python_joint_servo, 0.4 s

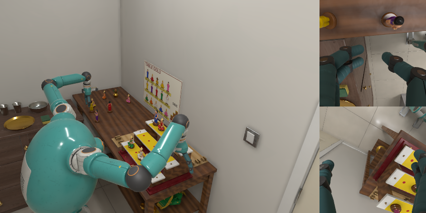R joints 104 101 -62 101 111 -108 -93, 402 -418 1139, 1 0 -100, -53 85 -1, 126, tips 0 -75 145, 12 75 146, -12 74 146. L joints 126 122 -116 85 -79 88 -113, 313 653 995, 0 1 -100, -14 -99 -1, 29, tips 0 24 145, 12 -22 146, -12 -23 146. Torso joints 453. Base. Camera -182 -1135 1907, 49 75 -45, 85 -52 5
right.servo_j([1.808, 1.754, -1.082, 1.758, 1.937, -1.889, -1.616])
right.gripper.move(0.126)
right.move_thumb(0.000, -0.075, 0.145)
right.move_index(0.012, 0.075, 0.146)
right.move_middle(-0.012, 0.074, 0.146)
left.servo_j([2.191, 2.124, -2.024, 1.491, -1.375, 1.529, -1.964])
left.gripper.move(0.029)
left.move_thumb(0.000, 0.024, 0.145)
left.move_index(0.012, -0.022, 0.146)
left.move_middle(-0.012, -0.023, 0.146)
torso.move(0.453)
base.move(0.000, 0.000, 0.000)

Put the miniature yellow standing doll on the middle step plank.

right.servo_j([1.807, 1.754, -1.083, 1.757, 1.936, -1.889, -1.617])
right.move_thumb(0.000, -0.076, 0.145)
right.move_index(0.012, 0.074, 0.146)
right.move_middle(-0.012, 0.074, 0.147)
left.servo_j([2.192, 2.123, -2.024, 1.491, -1.375, 1.530, -1.962])
left.gripper.move(0.030)
left.move_middle(-0.012, -0.024, 0.146)
base.move(0.025, 0.059, 0.000)
